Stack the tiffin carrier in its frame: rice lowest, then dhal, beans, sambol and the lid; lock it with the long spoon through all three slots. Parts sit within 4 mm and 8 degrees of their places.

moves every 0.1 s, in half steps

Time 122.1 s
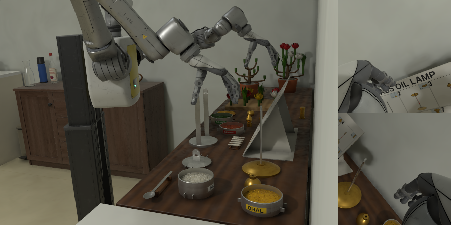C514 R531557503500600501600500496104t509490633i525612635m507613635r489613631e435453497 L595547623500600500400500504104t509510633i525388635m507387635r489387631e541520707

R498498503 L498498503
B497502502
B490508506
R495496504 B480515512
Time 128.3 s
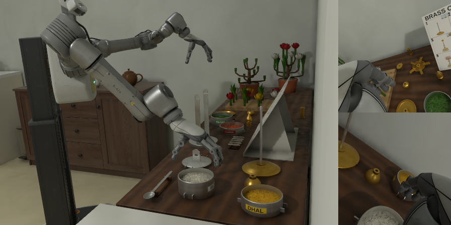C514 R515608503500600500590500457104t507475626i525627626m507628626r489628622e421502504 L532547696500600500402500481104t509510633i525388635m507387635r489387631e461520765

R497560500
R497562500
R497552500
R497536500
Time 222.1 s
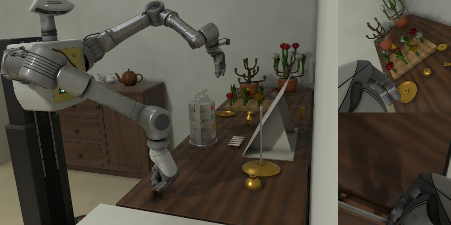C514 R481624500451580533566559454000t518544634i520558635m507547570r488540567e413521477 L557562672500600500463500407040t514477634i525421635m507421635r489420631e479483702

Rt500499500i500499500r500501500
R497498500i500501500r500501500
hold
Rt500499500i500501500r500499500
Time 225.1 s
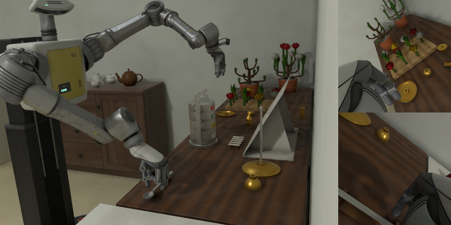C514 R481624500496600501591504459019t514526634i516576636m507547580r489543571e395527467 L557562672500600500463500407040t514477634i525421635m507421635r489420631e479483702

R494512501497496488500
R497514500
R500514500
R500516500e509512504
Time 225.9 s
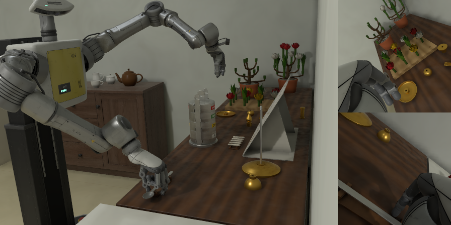C514 R481628500500600500592500460019t514526634i516575635m507547580r489543571e394532467 L556562672500600500463500407040t514477634i525421635m507421635r489420631e479484702

hold
R497498500t500502500i500499500
R497490500t501505500i500496500
R497482500i500495500
R497480500t501504500i500495500
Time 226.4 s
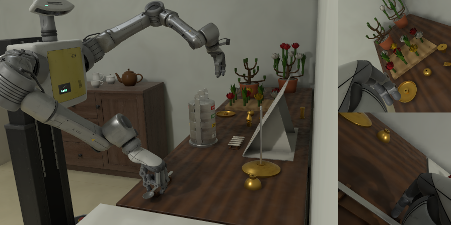C514 R481627500500600500592500461014t515529634i516572635m507547580r489543571e393530466 L557562672500600500463500407040t514477634i525421635m507421635r489420631e479484702

R497486500t500499500i500499500
Rt501506499i501493498m500500499r500500499
Rt500499500i500499500m499500500r500501500
Rt500499500
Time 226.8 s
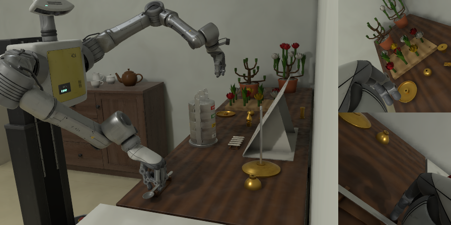C514 R481625500500600500592501461008t516533633i517567635m507547579r489543571e393529466 L557562672500600500463500407040t514477634i525421635m507421635r489420631e479484702

Rt500503499i500497499m500500499r500500499
Rt500502500i499499500m500500501r500500501
Rt500503501i500497501m500500501r500500501
Ri500499501r500500501
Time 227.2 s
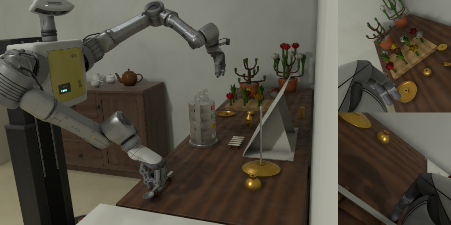C514 R481625500500600500592501461007t516533634i517567635m507547580r489544571e393529466 L557562672500600500463500407040t514477634i525421635m507421635r489420631e479484702

Rt500503500i500495500
Rt501505500i501494500
Rt501505500
Ri501494500
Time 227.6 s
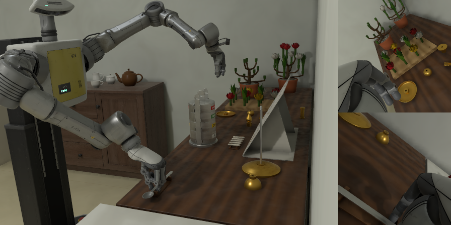C514 R481625500500600500592501461001t516537634i517562636m506547580r489544572e393529466 L557562672500600500463500407040t514477634i525421635m507421635r489420631e479484702

Rt500501499i500497499
Rt500505498i501493497m500500498r500500498
Rt501509497i502491496m500500496r500500497
Rt501509497i501492497r500500497
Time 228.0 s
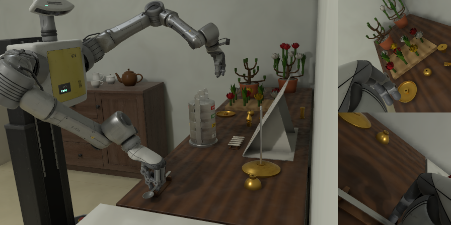C514 R481625500500600500592501461000t516537634i518559635m506547578r489544570e393529466 L557562672500600500463500407040t514477634i525421635m507421635r489420631e479484702

Rt501509498m500500497r500500497
Rt501509498m500500497r500500497
Rt501509498m500500497r500500497
Rt501510497i502491497m500500497r500500497
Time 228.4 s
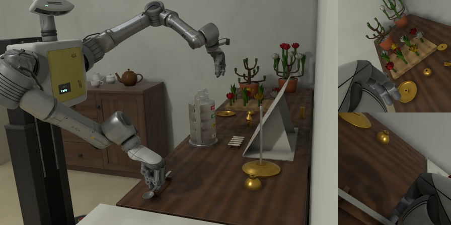C514 R481625500500600500592501461000t516538634i517560635m507547574r489544566e393529466 L557562672500600500463500407040t514477634i525421635m507421635r489420631e479484702

Rt501514495i502487495m500500497r500501497
Rt501515495i502486495m500500497r500501497
Rt501515495i502485495m500500497r500501497
Rt501514495m500500497
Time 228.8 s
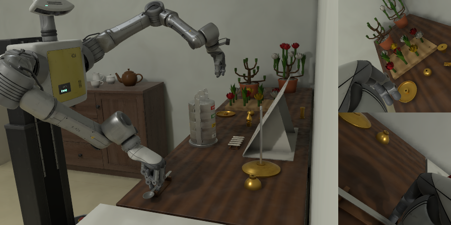C514 R481625500500600500592501461000t517539634i517560636m507547571r489545562e393529466 L557562672500600500463500407040t514477634i525421635m507421635r489420631e479484702

Rt501514495m500501497r500501498
Rt501515495
Rr499499503
Rr499499503
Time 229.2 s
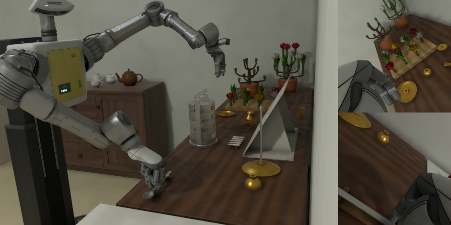C514 R481625500500600500592501461000t517539634i517559636m507548568r489545561e393529466 L557562672500600500463500407040t514477634i525421635m507421635r489420631e479484702

hold
Rr500499502
hold
hold
Rr500498501
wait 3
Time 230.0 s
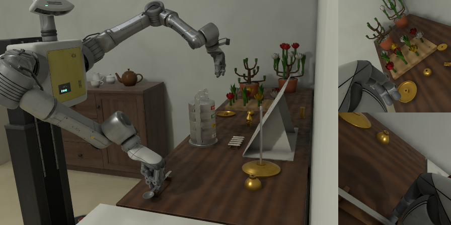C514 R481625500500600500592501461000t517539634i517559636m507548568r489542566e393529466 L557562672500600500463500407040t514477634i525421635m507421635r489420631e479484702

R501472506
R505444516
R515436543e526466512 Le506502492
R526442569e549472521
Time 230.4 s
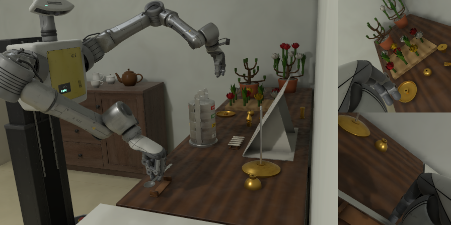C514 R483616504500600501592500460000t517539634i517559636m507548568r489542566e395524467 L556562672500600500463500407040t514477634i525421635m507421635r489420631e479484702

R532446581e562480531
R532448581501500498500e559478531
R534446579e560474534
R532444581e560476537
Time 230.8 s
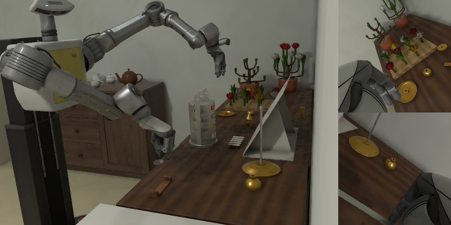C514 R490605521501600501592500460000t517539634i517559636m507548568r489542566e407519473 L557562672500600500463500407040t514477634i525421635m507421635r489420631e479483702

R531446580e561478542
R531448580e562476548
R532446581500500497500e557472547
R532446578
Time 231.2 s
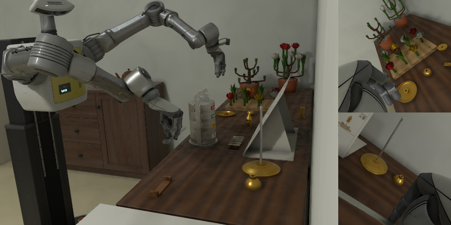C514 R498594539501600501592499460000t517539634i517559636m507548568r489542566e419513483 L557562672500600500463500407040t514477634i525421635m507421635r489420631e479484702

R532446578
R531448580
R531446580501500498500e549472561
R530448577e545468563
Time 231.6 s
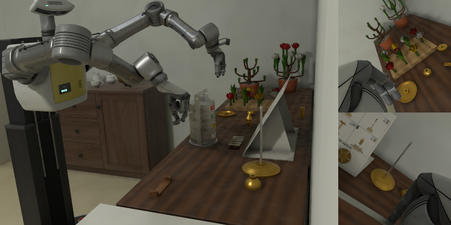C514 R505583556502600501592499460000t517539634i517559636m507548568r489542566e431507495 L557562672500600500463500407040t514477634i525421635m507421635r489420631e479484702

R524454565501500498500
R517466547
R508480523
hold
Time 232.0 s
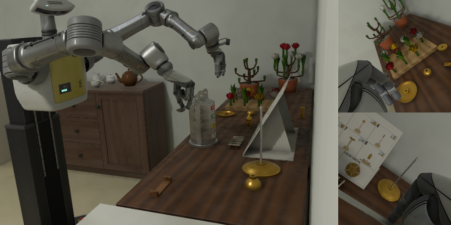C514 R510575567502600501592499460000t517539634i517559636m507548568r489542566e436503503 L557562673500600500463500407040t514477634i525421635m507421635r489420631e479483702

R497498498
hold
hold
hold
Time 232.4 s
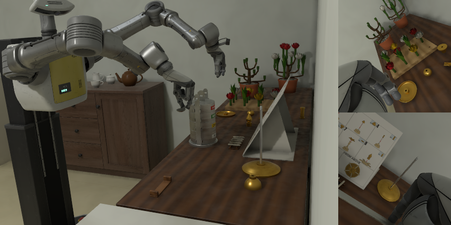C514 R510575567502600502592498460000t517539634i517559636m507548568r489542566e436503503 L557562672500600500463500407040t514477634i525421635m507421635r489420631e479483702

hold
hold
hold
R498498503501500498500
R500498507504500498500
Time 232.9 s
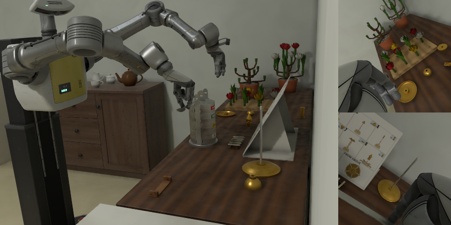C514 R510575568503600502592498460000t517539634i517559636m507548568r489542566e436503503 L557562673500600500463500407040t514477634i525421635m507421635r489420631e479483702

hold
hold
R497496500
hold
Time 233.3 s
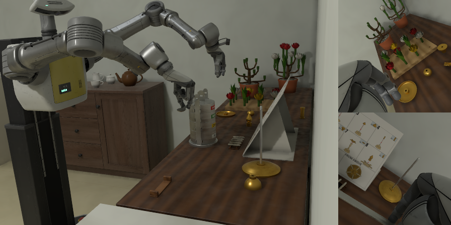C514 R510575569503600503592498460000t517539634i517559636m507548568r489542566e436504503 L557562672500600500463500407040t514477634i525421635m507421635r489420631e479483702

hold
hold
R498500503
R498500509
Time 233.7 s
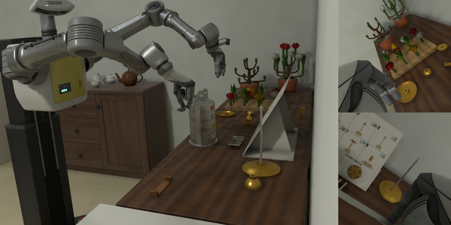C514 R510576569503600503592498460000t517539634i517559636m507548568r489542566e437504504 L557562672500600500463500407040t514477634i525421635m507421635r489420631e479483702

R500498510
R500496510
R499498504
hold
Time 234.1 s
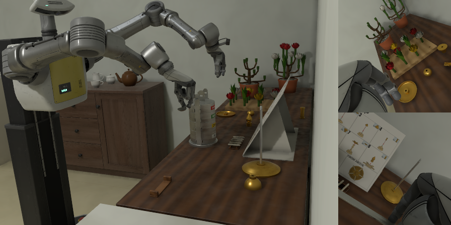C514 R511575571503600503592498460000t517539634i517559636m507548568r489542566e438504505 L557562673500600500463500407040t514477634i525421635m507421635r489420631e479483702

hold
hold
hold
R502498514
R508496526
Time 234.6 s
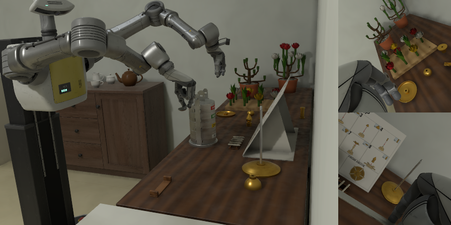C514 R512576573503600503592499460000t517539634i517559636m507548568r489542566e438504506 L557562672500600500463500407040t514477634i525421635m507421635r489420631e479483702

R511496533
R509498532e520502534
R509498532e518500533
R509498529e516502532
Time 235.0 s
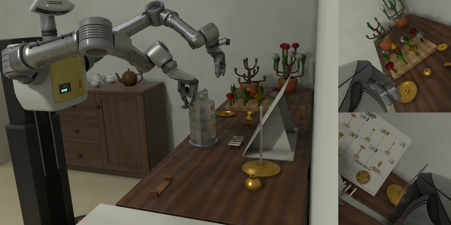C514 R515575580503600503592499460000t517539634i517559636m507548568r489542566e442504513 L557562673500600500463500407040t514477634i525421635m507421635r489420631e479483702

R508498526
R506498522
R505496516
R502498514
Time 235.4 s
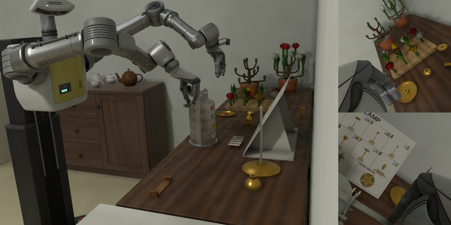C514 R517575585503600503592499460000t517539634i517559636m507548568r489542566e445504518 L557562673500600500463500407040t514477634i525421635m507421635r489420631e479484702

hold
hold
hold
hold
R503496512
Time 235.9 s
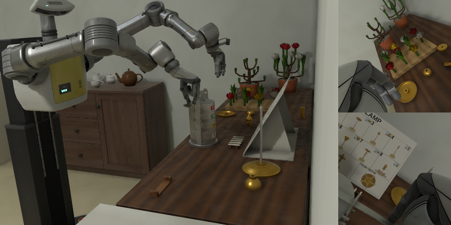C514 R517576585503600503592498460000t517539634i517559636m507548568r489542566e445505519 L557562672500600500463500407040t514477634i525421635m507421635r489420631e479484702

R509496524
R510496530
R509498532
R509498532
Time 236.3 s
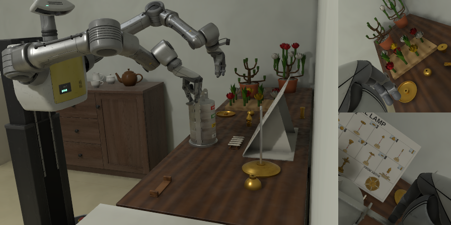C514 R519575592503600503592499460000t517539634i517559636m507548568r489542566e448506525 L557562673500600500463500407040t514477634i525421635m507421635r489420631e479484702

R509498529
R507498525e511500533
R506498519
R504496518
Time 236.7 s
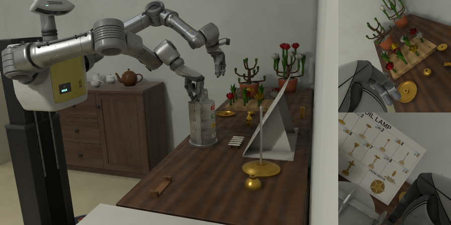C514 R522575597503600503592499460000t517539634i517559636m507548568r489542566e450506531 L557562673500600500463500407040t514477634i525421635m507421635r489420631e479483702

R502496514
hold
hold
hold
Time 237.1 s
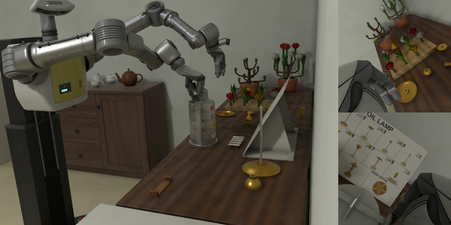C514 R522575599503600503592498460000t517539634i517559636m507548568r489542566e450506532 L557562673500600500463500407040t514477634i525421635m507421635r489420631e479483702

hold
Rt502511496i502489496r500499501
Rt501504499i501496499
Rt500499500i500501500r500501500
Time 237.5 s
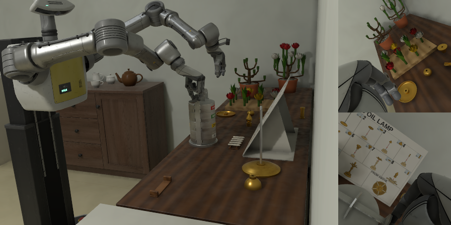C514 R522575599503600503592498460000t516538634i518560636m507548568r489541566e450506532 L557562673500600500463500407040t514477634i525421635m507421635r489420631e479483702

Rr500501499
Rt500499500i500501500
hold
Rt499497500i499503500
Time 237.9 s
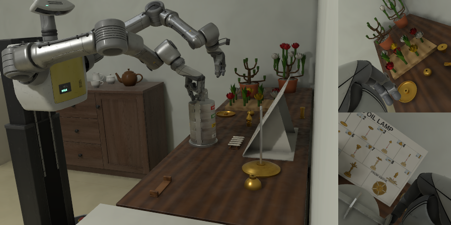C514 R522575599503600503592498460003t516536634i518561636m507548568r489542565e450506532 L557562673500600500463500407040t514477634i525421635m507421635r489420631e479483702

Rt499494500i499508499m500499503r500500502
Rt499495500i499507499m500497505r500501504
Rt500498500m500499508r501501504
Rt500501500m500500505r501501503
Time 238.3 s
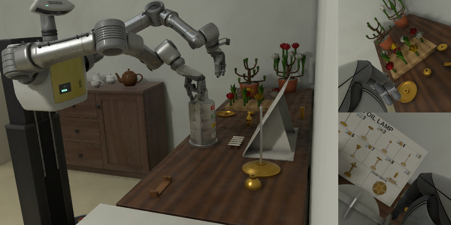C514 R522575599503600503592498460010t515531634i517569635m507546575r489543569e450506532 L557562673500600500463500407040t514477634i525421635m507421635r489420631e479483702

Rm500500503r500501502
Ri500499500m500500502
Rt500501500m500500502r500500501
R497494498m500500502
R492480484m500500503
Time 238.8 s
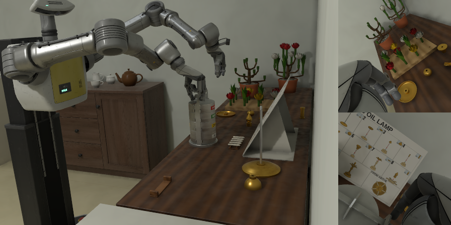C514 R522575599503600503592498460008t516533634i517569635m507546578r489543571e450506532 L557562673500600500463500407040t514477634i525421635m507421635r489420631e479483702

R483468465499500502500
R472478440498498503500m500501502
R467496424496496505500
R470516429496496505500e479502445
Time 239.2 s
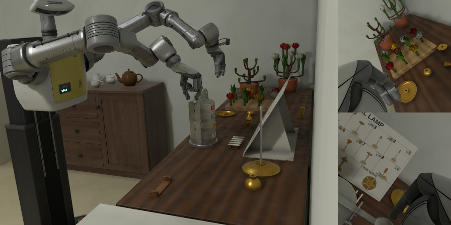C514 R517572586501600501593500462008t516533634i517568635m507547580r489543571e446503521 L557562672500600500463500407040t514477634i525421635m507421635r489420631e479483702

R479528447e486508462
R490526483497498500500
R501518513
R507508525499500502500
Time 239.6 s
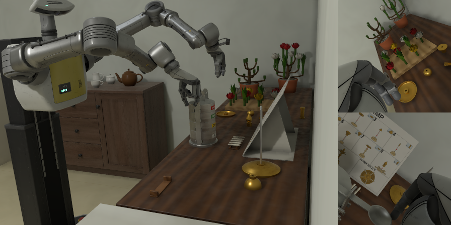C514 R516577583500600500593500463008t516533634i517568635m507547580r489543571e445504517 L557562673500600500463500407040t514477634i525421635m507421635r489420631e479483702

R507502525
R508496523
R508496523
R504496515
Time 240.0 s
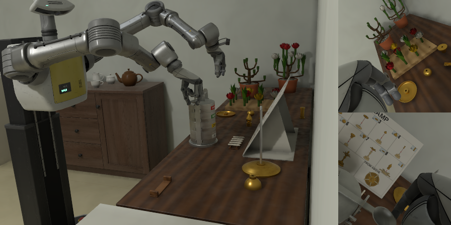C514 R518577589499600500593500463008t516533634i517568635m507547580r489543571e447505523 L557562672500600500463500407040t514477634i525421635m507421635r489420631e479483702

R498498506
hold
hold
hold
hold
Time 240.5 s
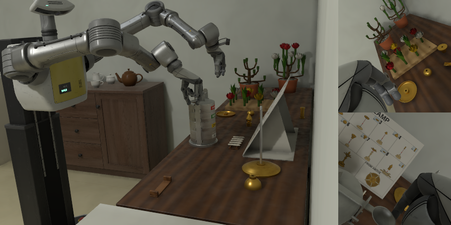C514 R518577589500600500593500463008t516533634i517568635m507547580r489543571e447505523 L557562672500600500463500407040t514477634i525421635m507421635r489420631e479483702

R499498502
hold
R499498502
R497498500
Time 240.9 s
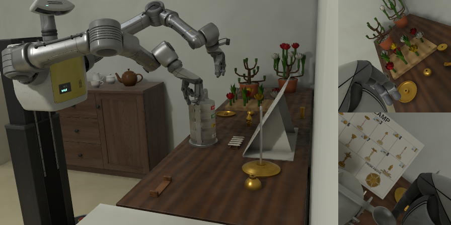C514 R518577589500600500593500463008t516533634i517568635m507547580r489543571e447506524 L557562673500600500463500407040t514477634i525421635m507421635r489420631e479483702

hold
hold
R489486477t500498500i500502500
R481470459t499494500i499506500
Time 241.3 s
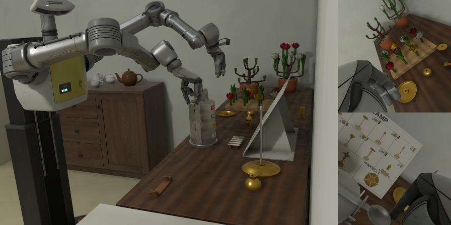C514 R517575587500600500593500463010t515532634i517569635m507547580r489543571e447505522 L557563673500600500463500407040t514477634i525421635m507421635r489420631e479483702

R480444456t499491500i500509500e476462465
R483422463t498490500i499510500e473448473
R485410469t499490500i500510500e472446477
R486412472
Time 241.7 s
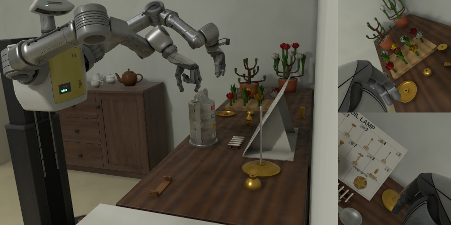C514 R514559579500600500593500463028t514520634i516582635m507547580r489543571e440495515 L557562673500600500463500407040t514477634i525421635m507421635r489420631e479483702

R488426476
R490448480
R494472488
R496490495
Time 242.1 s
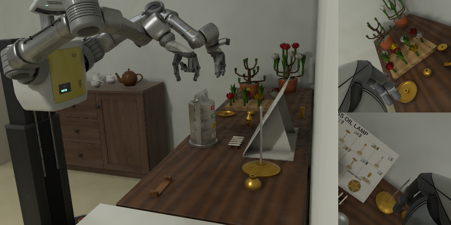C514 R513550576500600500593500463031t513518634i516584635m507547580r489543571e436489511 L557562672500600500463500407040t514477634i525421635m507421635r489420631e479483702

hold
R497498500
hold
hold
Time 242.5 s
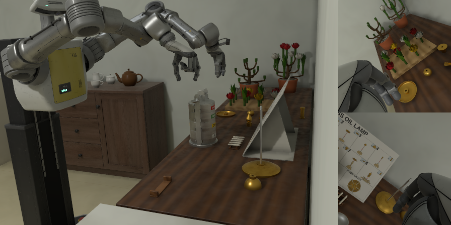C514 R513549576500600500593500463031t513518634i516584635m507547580r489543571e436488512 L557562673500600500463500407040t514477634i525421635m507421635r489420631e479483702

hold
hold
hold
hold
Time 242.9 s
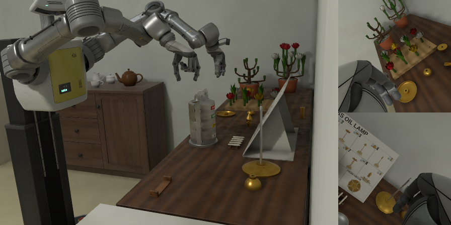C514 R513550576500600500593500463031t513518634i516584635m507547580r489543571e436488512 L557562673500600500463500407040t514477634i525421635m507421635r489420631e479483702

hold
hold
hold
hold
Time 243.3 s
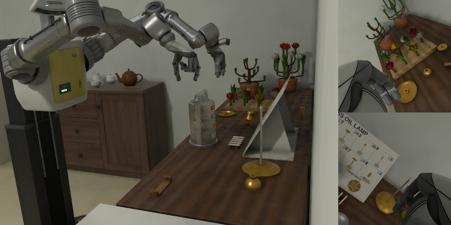C514 R513550576500600500593500463031t513518634i516584635m507547580r489543571e436488512 L557562673500600500463500407040t514477634i525421635m507421635r489420631e479483702

done
